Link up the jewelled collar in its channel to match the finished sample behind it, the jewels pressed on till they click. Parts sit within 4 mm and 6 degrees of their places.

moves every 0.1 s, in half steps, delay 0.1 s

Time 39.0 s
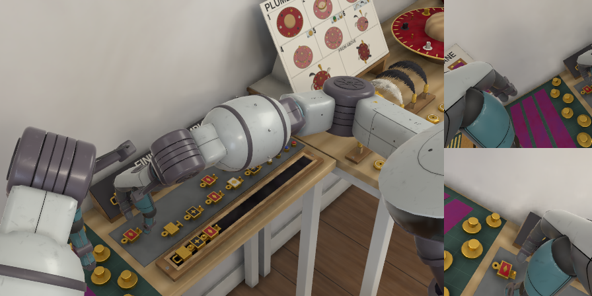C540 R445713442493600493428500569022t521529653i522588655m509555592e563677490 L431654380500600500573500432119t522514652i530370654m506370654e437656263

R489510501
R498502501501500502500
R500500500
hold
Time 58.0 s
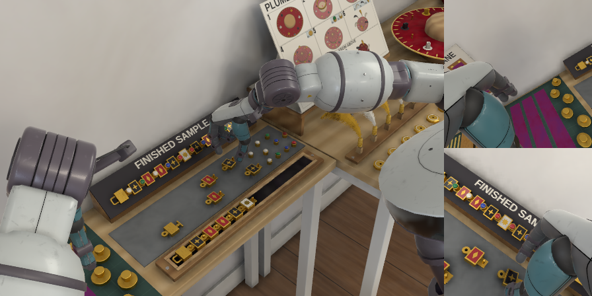C540 R496716500494599491418500557021t521529653i523588655m509555593e635676503 L431654380500600500573500432119t522514652i530370654m506370654e437655263

hold
hold
R498516499
R496528499
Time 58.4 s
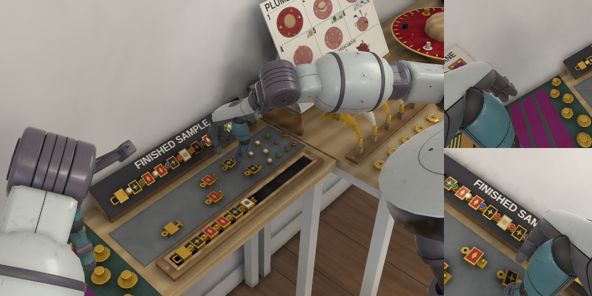C540 R496716500493599492418499557021t521529653i523588655m509555593e635676503 L431654380500600500573500432119t522514652i530370654m506370654e437655263

R496534499e500506500
R498526499t500502500i500498500
R500518500t500505500i500495500
R501514498t500505500
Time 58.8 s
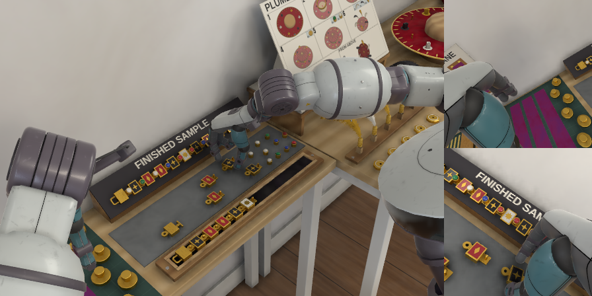C540 R495721500493599492418499557021t521529653i523587655m509555593e635677503 L431654380500600500573500432119t522514652i530370654m506370654e437656263

R500508500t500505500i500495500
Rt500505500i500495500
Ri500495500
Rt500501500i500499500
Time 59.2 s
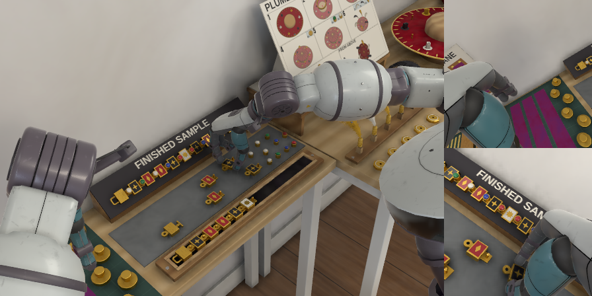C540 R495722500493599492418499557014t521533654i523581655m509555593e635678503 L431654380500600500573500432119t522514652i530370654m506370654e437656263

Rt501505499i501496499m500500499
Rt501509498i501493498m500500496
Rt501511497i501491497
Rm500500496
Rt501511497i501491498m500500496
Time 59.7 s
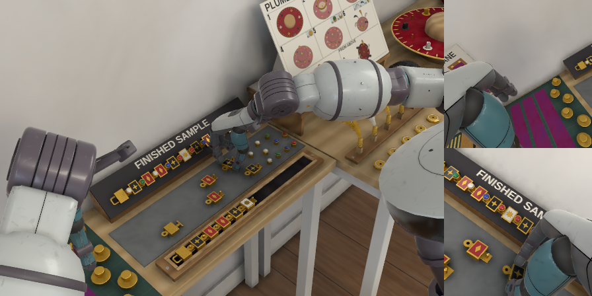C540 R495722500494599492418499557013t521534653i523580655m509555590e635678503 L431654380500600500573500432119t522514652i530370654m506370654e437656263

R500500500m500500496
R500490500t501511498m500500496
R499476502m500500496
R500462500
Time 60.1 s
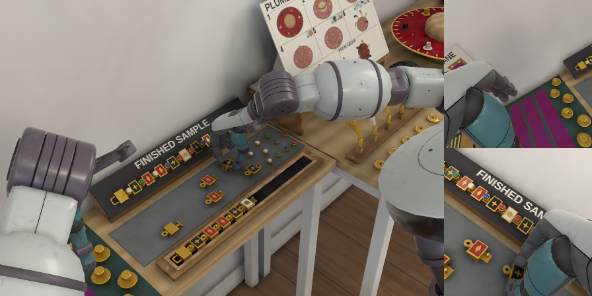C540 R495722500494599492418499557012t521535653i523580655m509555585e635678503 L431654380500600500573500432119t522514652i530370654m506370654e437656263

R503456495m500500496
R508456484500504500500
R520466464500508500500
R531482440500514500500m500501498
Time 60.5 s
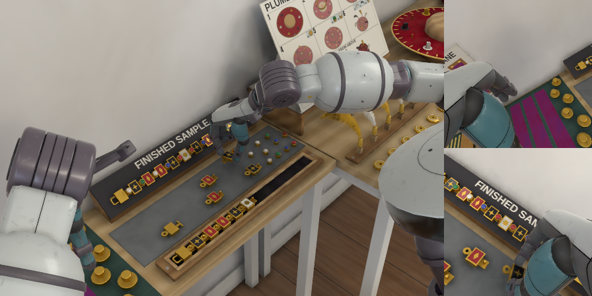C540 R496714499493599492419499558012t521535653i523580655m509555580e635675504 L431654380500600500573500432119t522514652i530370654m506370654e437656263

R542496420500518500500
R548500411501520498500e515496498
R549504410501520498500e506494500
R546510413501520498500
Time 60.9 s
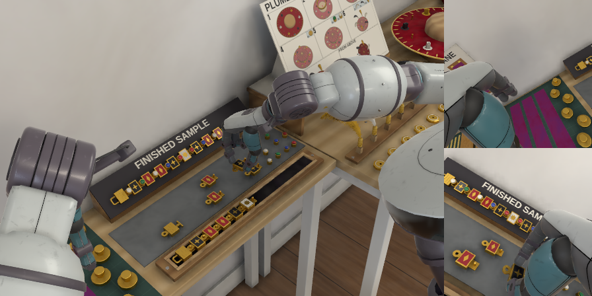C540 R504712484492599493426499567013t521535653i523580655m509556579e639675503 L431654380500600500573500432119t522514652i530370654m506370654e437656263

R538518427499516498500
R524520450499510498500
R514518473499506498500
hold
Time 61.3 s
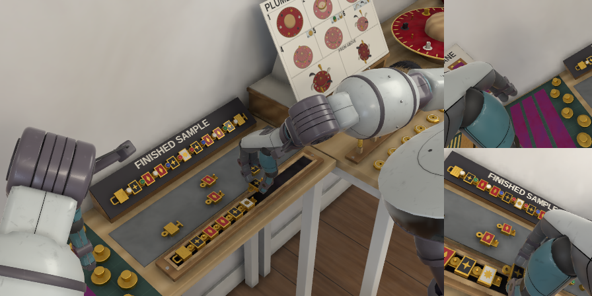C540 R511714471491599494433499575013t521535653i523580655m509556578e639676503 L431654380500600500573500432119t522514652i530370654m506370654e436656263

hold
R500500500
hold
hold
R498504499501498498500
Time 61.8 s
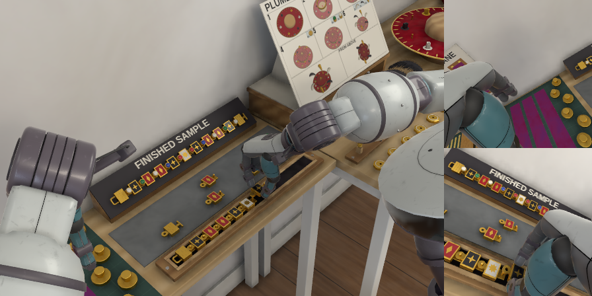C540 R513716468492599493435500576013t521535653i523580655m509556578e638676503 L431654380500600500573500432119t522514652i530370654m506370654e437656263

R499508498502496499500
R499512498
R501514498t501508498i501493498
R500516500t500503500i500497500
